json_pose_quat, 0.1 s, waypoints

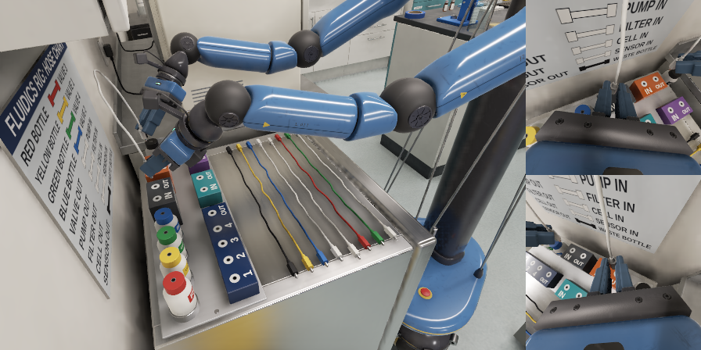R 863 -163 166, 65 46 -61, 60 -80 2, 13. L 860 6 166, 68 -40 -61, -52 -85 -2, 13. Base. Camera 803 557 517, -23 -75 -62, -94 35 -7
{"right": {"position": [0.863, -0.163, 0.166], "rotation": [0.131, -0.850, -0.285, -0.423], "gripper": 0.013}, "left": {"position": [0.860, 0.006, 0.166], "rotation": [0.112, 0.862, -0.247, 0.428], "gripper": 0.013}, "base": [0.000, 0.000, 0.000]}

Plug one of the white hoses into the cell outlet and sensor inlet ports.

{"right": {"position": [0.862, -0.164, 0.134], "rotation": [0.137, -0.846, -0.270, -0.438], "gripper": 0.000}, "left": {"position": [0.860, 0.006, 0.134], "rotation": [0.119, 0.858, -0.234, 0.442], "gripper": 0.000}}
